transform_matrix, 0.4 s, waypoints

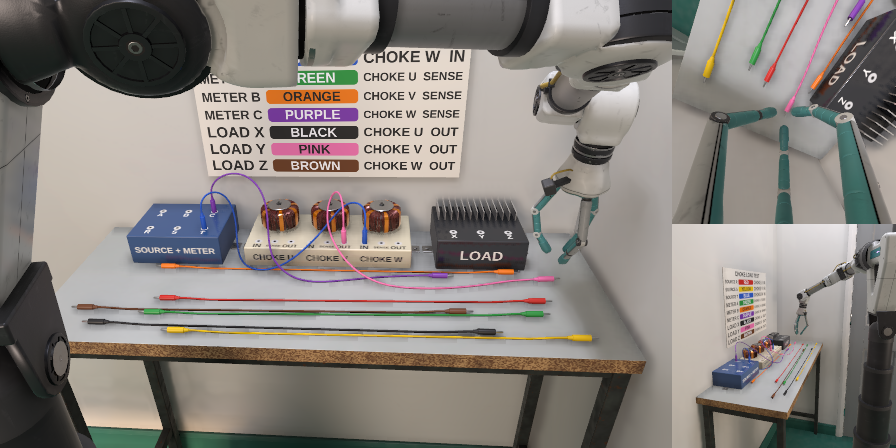R 357 -795 87, 14 -1 -99, 97 -18 14, 26, tips 0 -19 200, 17 10 200, -16 9 199. Base. Camera -383 -293 616, 86 -10 -50, -14 -99 -3
matrix: 0.176 0.974 0.143 0.357 0.984 -0.176 -0.011 -0.795 0.015 0.143 -0.990 0.087; gripper: 0.026; thumb: 0.000 -0.019 0.200; index: 0.017 0.010 0.200; middle: -0.016 0.009 0.199
base: 0.000 0.000 0.000

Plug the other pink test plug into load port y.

matrix: 0.176 0.975 0.137 0.353 0.984 -0.175 -0.020 -0.816 0.005 0.139 -0.990 0.066; thumb: 0.000 -0.020 0.200; middle: -0.016 0.010 0.200
